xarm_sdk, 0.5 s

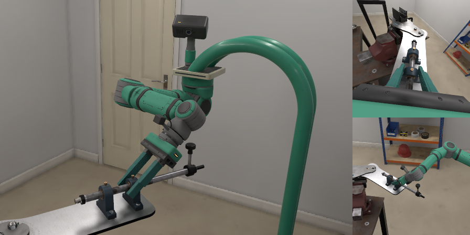R -62 769 1203, 37 64 -67, 87 -50 0, 48. Camera -532 1476 1694, 40 -86 -31, -90 -44 5
arm.set_servo_cartesian([-62.0, 769.2, 1202.7, 180.0, -48.0, 60.2])
arm.set_gripper_position(318)

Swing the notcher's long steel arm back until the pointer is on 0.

arm.set_servo_cartesian([-8.8, 745.5, 1202.4, 180.1, -48.2, 70.5])
arm.set_gripper_position(249)
